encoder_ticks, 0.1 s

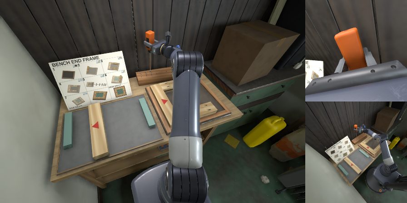R joints 23 59 48 106 50 -114, 825 -147 295, 91 41 1, 41 -91 1, 42. Torso joints 507. Base. Head -20 49. Camera 14 126 680, 62 -23 -75, -35 -94 0
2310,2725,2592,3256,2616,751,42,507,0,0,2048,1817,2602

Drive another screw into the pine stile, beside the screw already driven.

2309,2713,2588,3238,2609,778,32,506,0,0,2048,1818,2600
